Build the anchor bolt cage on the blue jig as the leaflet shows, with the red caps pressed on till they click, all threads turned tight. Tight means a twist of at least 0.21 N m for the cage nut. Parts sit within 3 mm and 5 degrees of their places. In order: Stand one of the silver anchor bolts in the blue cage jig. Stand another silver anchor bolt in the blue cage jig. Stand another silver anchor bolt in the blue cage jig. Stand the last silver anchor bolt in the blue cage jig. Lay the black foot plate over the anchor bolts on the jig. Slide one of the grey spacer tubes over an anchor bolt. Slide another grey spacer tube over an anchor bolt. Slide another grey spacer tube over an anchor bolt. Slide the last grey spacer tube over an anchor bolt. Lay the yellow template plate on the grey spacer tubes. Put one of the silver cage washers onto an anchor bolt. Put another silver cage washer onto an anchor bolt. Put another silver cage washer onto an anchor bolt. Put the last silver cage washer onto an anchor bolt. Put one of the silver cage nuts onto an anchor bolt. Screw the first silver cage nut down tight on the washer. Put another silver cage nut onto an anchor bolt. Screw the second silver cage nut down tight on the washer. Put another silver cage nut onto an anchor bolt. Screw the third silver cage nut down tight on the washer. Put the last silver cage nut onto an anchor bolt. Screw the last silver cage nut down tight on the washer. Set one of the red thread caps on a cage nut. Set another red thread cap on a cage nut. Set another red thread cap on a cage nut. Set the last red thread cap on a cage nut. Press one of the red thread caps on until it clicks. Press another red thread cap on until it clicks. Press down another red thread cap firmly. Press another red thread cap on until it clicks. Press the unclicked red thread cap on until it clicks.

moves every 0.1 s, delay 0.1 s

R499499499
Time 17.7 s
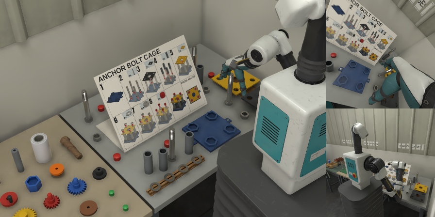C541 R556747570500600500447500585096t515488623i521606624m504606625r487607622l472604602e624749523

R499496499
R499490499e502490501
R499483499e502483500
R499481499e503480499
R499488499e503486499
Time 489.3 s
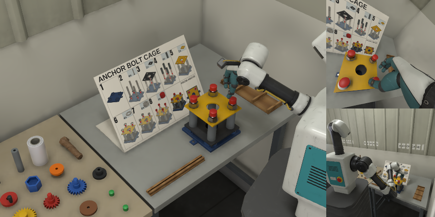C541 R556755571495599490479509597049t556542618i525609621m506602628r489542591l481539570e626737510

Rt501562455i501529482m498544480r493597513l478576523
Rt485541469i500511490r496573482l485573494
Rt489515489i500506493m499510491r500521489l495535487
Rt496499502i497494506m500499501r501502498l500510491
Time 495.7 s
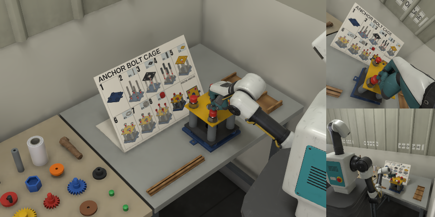C541 R539760554487598514448481583000t521544580i518548625m506544575r490540566l478538559e613751480

R500509498
R501512498
R501514498
R501514498i499500500
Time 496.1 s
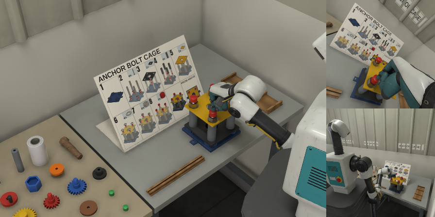C541 R539760554486598516448479583000t521544580i517548625m506544575r490540566l478538559e614751479

R501514497
hold
hold
hold
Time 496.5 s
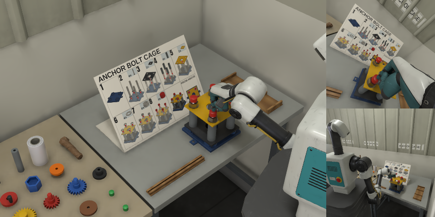C541 R539760554485598516448478583000t521544580i517549625m506544575r490540566l478538559e614751479

R500510499i500499499
R500505499i500498499
R499501500
R498495501
R496489504i499501501
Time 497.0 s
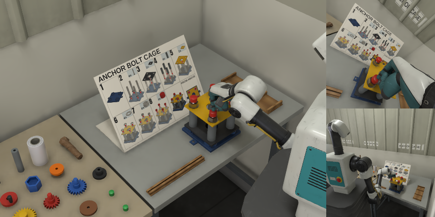C541 R539760554486598515448480583000t521544580i517549625m506544575r490540566l478538559e613751479

R491484509i500498500
R482487520i500499500
R474494530i500499500
R470500535
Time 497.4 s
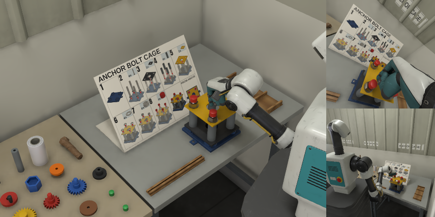C541 R536756558487598514448481583000t521544580i517547624m506544575r490540566l478538559e609750484

R471503534
R477502527501499501500
R484501519
R492499509
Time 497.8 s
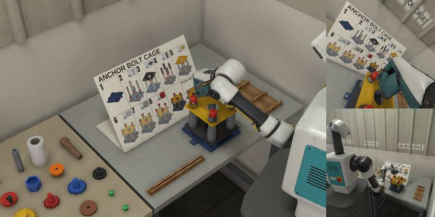C541 R525757571487598514448482583000t521544580i517547624m506544575r490540566l478538559e598746494

R496498503
hold
hold
hold
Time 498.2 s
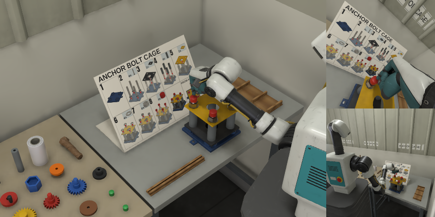C541 R523757573486598514447481583000t521544580i517547624m506544575r490540566l478538559e596745495

hold
hold
R501498498
hold
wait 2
